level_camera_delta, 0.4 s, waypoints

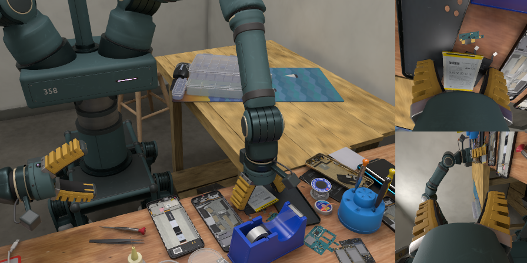R -210 421 506, 94 0 35, 0 100 0, 75. L 139 554 573, 6 100 0, -88 5 -47, 76. Camera 566, 0 55 84, 100 0 0

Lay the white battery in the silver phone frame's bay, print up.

R500500500500500500499 L501500500500497500475
